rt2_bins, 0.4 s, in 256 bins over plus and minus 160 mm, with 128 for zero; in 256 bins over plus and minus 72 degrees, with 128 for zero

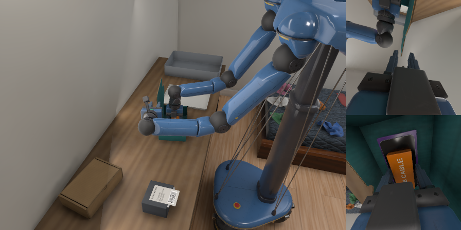R 542 4 35, 0 0 -100, 100 9 0, 62. L 616 156 270, 8 -98 -21, 100 9 -3, 29. Base. Camera 354 1120 1004, 14 -77 -63, -98 -18 1

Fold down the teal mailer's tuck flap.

0 127 114 170 130 117 128 127 128 128 128 128 128 128 175 128 128 128
